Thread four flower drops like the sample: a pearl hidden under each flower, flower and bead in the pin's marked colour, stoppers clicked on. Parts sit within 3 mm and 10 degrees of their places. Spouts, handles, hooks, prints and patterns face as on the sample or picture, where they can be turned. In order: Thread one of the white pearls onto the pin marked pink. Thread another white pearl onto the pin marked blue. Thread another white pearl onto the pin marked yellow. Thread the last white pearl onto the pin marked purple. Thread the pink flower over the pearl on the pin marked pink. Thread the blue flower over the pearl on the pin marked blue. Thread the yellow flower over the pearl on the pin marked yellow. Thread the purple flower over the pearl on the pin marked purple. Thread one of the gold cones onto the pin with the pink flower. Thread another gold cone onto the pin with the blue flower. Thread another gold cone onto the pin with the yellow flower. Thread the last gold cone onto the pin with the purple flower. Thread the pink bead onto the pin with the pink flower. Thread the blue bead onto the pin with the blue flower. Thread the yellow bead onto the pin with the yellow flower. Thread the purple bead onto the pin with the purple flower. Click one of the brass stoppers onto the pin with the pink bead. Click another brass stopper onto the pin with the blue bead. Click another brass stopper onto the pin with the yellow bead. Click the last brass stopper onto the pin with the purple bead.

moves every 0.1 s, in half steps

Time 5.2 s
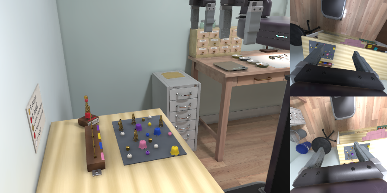C523 R551531481500600500529500404094e591421503 L557528406500600500529500404094e607424417

R502498500 L502498500
B504498495
B514493483
B527487467
B539480452
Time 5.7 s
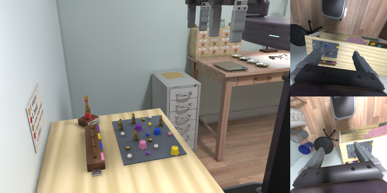C523 R546530487499600500523500403094e587421506 L547528412499600500523500403094e599424419

B548475441
B554471433
B555470432
B552471435
B546475442
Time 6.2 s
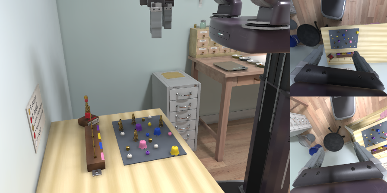C523 R522531514500600500502500400094e567421525 L507529440500600500502500400094e559424437

B537480453
B525487468
B512494485
L508498494
hold
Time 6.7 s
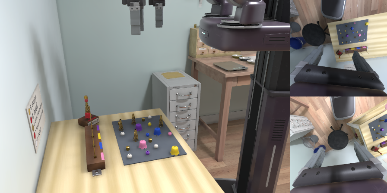C523 R515531528500600499492499400094e561420534 L493528456500600500492500400094e544424448

R504498496
hold
hold
hold
hold
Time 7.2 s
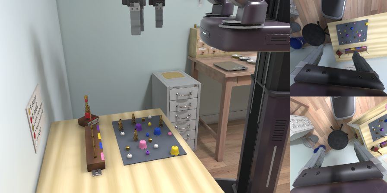C523 R514531528500600500492500400094e560421534 L492528456500600500492500400094e543424448

hold
L506506490500498500500
L505516480500496500500
L507532464500490500500
L510546448500482500500
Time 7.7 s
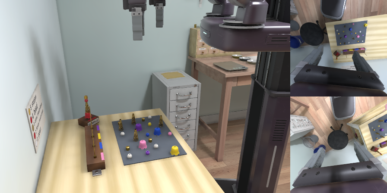C523 R515531528500600500492500400094e560421534 L494533451500600500497500400094e542425446

L514558433500474500500
L513562427500470500500
L514560431498470500500
L514554437498474502500
L510542450498482502500
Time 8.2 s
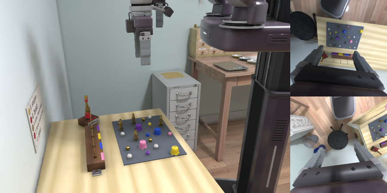C523 R515531528500600500492500400094e560421534 L496547435500600501520501402094e533431439

L509532462498488500500
L507522474498492500500
L505512484
L504504494
hold
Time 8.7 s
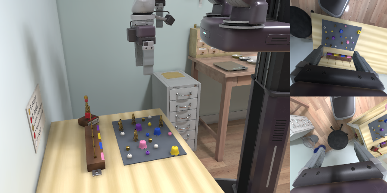C523 R515531528500600500492500400094e560421534 L497553429500600500526500403094e530434435

hold
L502498500
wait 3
L504496500
hold
hold
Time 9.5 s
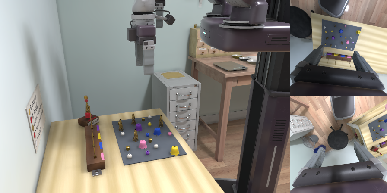C523 R515531528500600500492500400094e560421534 L498553429500600500526500403094e530434435

hold
L500508496500500500460
L497518486500500500460
L493536472500500500460
L489552460500500500464
L484566449
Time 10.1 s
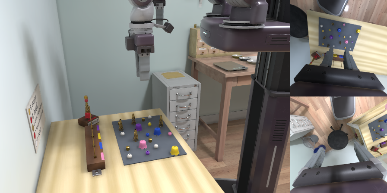C523 R515531528500600500492500400094e560421534 L496560423501600500526500403022e524439431

L482574441
L482578439
L482578439
L480578439
L482574439
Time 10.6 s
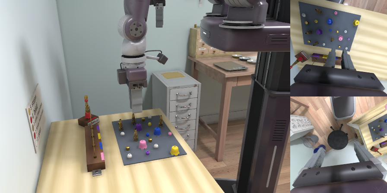C523 R515531528500600500492500400094e560421534 L491580408501600501526500403022e513458418

L484566445
L486558452
L489548462
L491536472
L495522482
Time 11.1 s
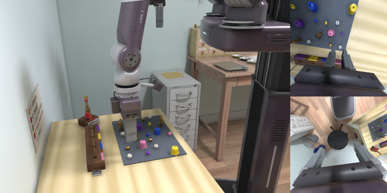C523 R515531528500600500492500400094e560421534 L487594397501600501526500403022e509473409

L498514490
L498504496
hold
hold
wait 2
L502498500
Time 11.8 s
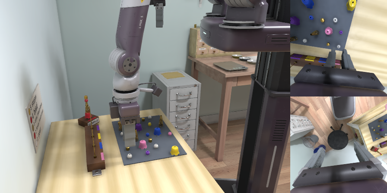C523 R515531528500600500492500400094e560421534 L487597395500600500526500403022e509475408

L502502500
L502512500
L502524502
L502536502
L502540502
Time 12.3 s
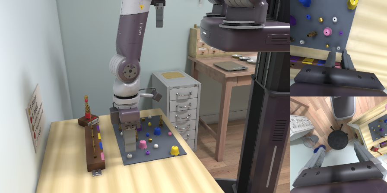C523 R515531528500600500492500400094e560421534 L487602394501600500526500403022e508479407

L502538500
L502528500
L502516502
L500506502
L502502502
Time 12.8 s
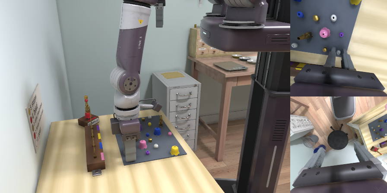C523 R515531528500600500492500400094e560421534 L486609394500600500526500403022e507486407

hold
L502498502500500502489
hold
hold
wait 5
L502496502
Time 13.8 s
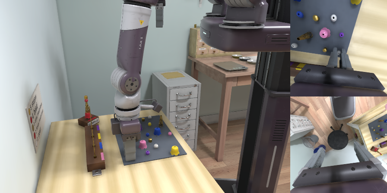C523 R515531528500600500492500400094e560421534 L487609394500600500526500403013e507486407

hold
hold
hold
L502486502
L498468500
L488442498
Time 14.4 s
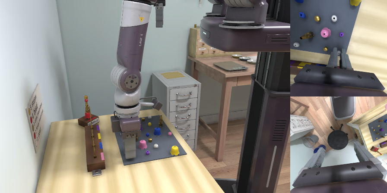C523 R515531528500600500492500400094e560421534 L486606394499600500526500403013e508483407

L476422495
L458410490
L445410486
L439418484
L441434484
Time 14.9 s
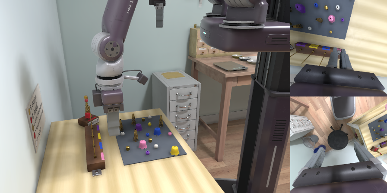C523 R515531528500600500492500400094e560421534 L477587392499600500526500403013e509469410

L443460486
L450484488
L464498491
L476500495
L490498498
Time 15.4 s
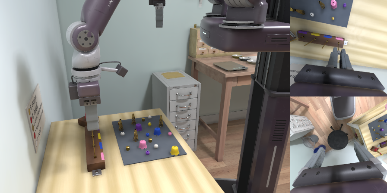C523 R515531528500600500492500400094e560421534 L464580388500600500526500403013e506472410

hold
hold
hold
L502502500
L502506500
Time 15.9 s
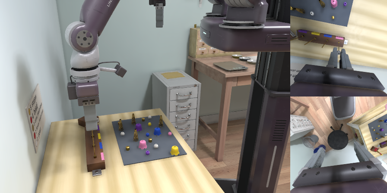C523 R515531528500600500492500400094e560421534 L463580388500600500526500403013e506472410

L502508500
L504508502
L504508502
L502508502
L502512502
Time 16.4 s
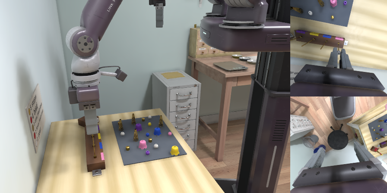C523 R515531528500600500492500400094e560421534 L463583388500600500526500403013e506475410

L502518502
L502532502
L500542500
L502550502
L502550500
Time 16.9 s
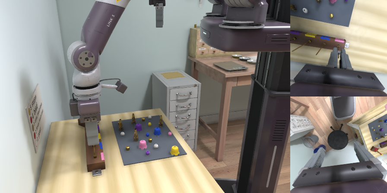C523 R515531528500600500492500400094e560421534 L463592388500600500526500403013e504483409

L502544502
L502534502
L502522502
L502514502
hold
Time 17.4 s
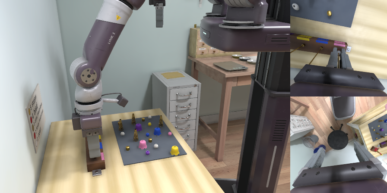C523 R515531528500600500492500400094e560421534 L463601388500600500526500403013e503490408

hold
hold
hold
L502498500500500500508
hold
L502498502
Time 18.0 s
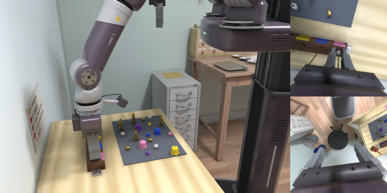C523 R515531528500600500492500400094e560421534 L463602388500600500526500403021e503491408

hold
L508494504
L516488505
L532480511
L555472516
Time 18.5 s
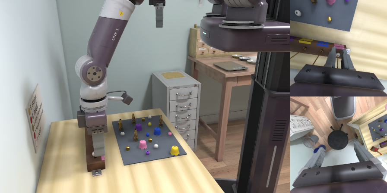C523 R515531528500600500492500400094e560421534 L466600389500600500526500403021e504487408

L575474527
L589484537
L596492545
L598496546
L592498545
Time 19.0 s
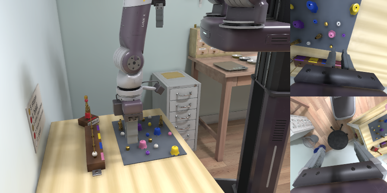C523 R515531528500600500492500400094e560421534 L491597399499600500526500403021e509474410

L583498539
L569498534
L555498526
L541500521
L528500513
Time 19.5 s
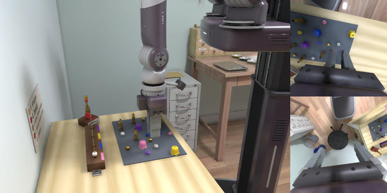C523 R515531528500600500492500400094e560421534 L505597406500600500526500403021e513470411

L516498507
hold
L502498502
hold
hold
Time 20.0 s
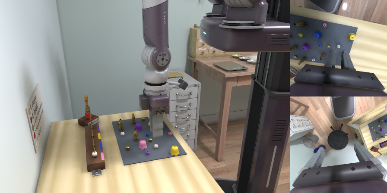C523 R515531528500600500492500400094e560421534 L506597407500600500526500403021e513470412

L502508500
Re498500500 L502518500e504520502
Re498500498 L504532500e506534502
Re496500500 L502540500e504542502
Re500498500 L502540502e500542500
